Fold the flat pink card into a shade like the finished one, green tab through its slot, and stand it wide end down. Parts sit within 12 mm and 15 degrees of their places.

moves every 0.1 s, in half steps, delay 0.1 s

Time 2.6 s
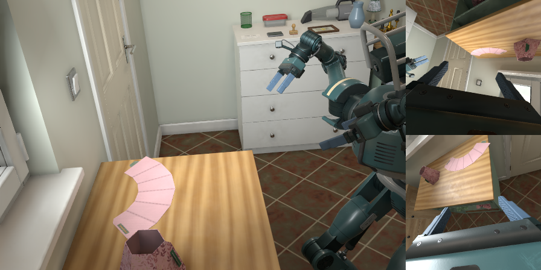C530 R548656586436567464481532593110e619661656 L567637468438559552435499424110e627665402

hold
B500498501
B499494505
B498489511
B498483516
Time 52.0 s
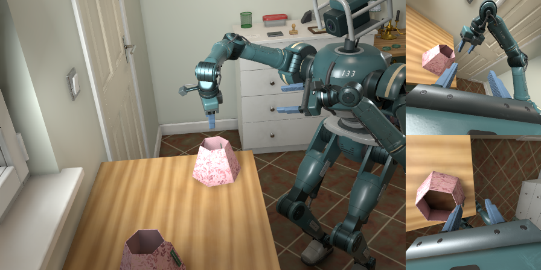C530 R491674575499596527482473595061e513625633 L547646549414521546529446579070e643687498

R501492510
R501498503
R500500500
hold
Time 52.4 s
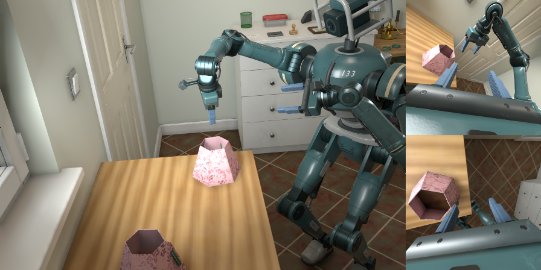C530 R491672577499596528482473595070e513624634 L547647549414521546529446579070e643687498

hold
hold
hold
hold
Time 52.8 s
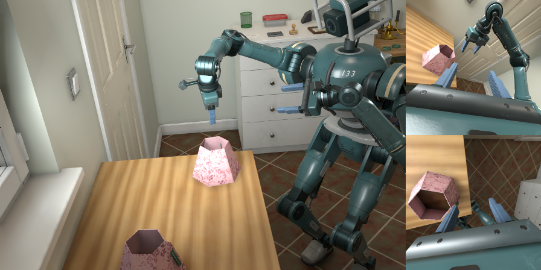C530 R491672577499596528482473595070e513624634 L547647549414521546529446579070e643687498

hold
hold
hold
hold
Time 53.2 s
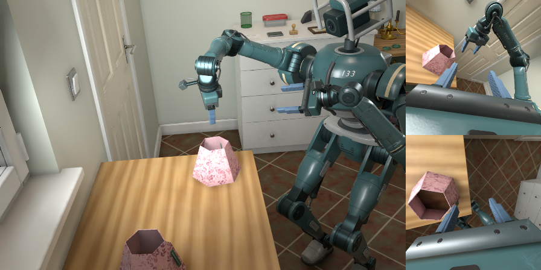C530 R491672577499596528482473595070e513624634 L547647549414521546529446579070e643687498

done
